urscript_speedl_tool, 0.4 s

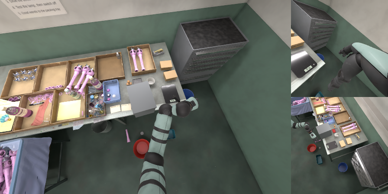R 285 674 212, 6 99 12, 88 -11 47, 96, tips 15 -12 123, 26 105 125, 5 106 125, -16 106 122, -40 102 103. Base. Camera 1804, 0 93 36, 100 0 0

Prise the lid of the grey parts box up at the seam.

speedl(in_tool([0.037, -0.098, 0.012, -0.42, -0.15, -0.78]), a=5)
rq_move(24)
set_thumb([0.000, 0.017, 0.004])
set_index([-0.001, -0.016, 0.003])
set_middle([0.000, -0.013, 0.001])
set_ring([0.001, -0.015, 0.000])
set_little([0.002, -0.009, 0.004])
set_base([0.000, 0.000, 0.000])
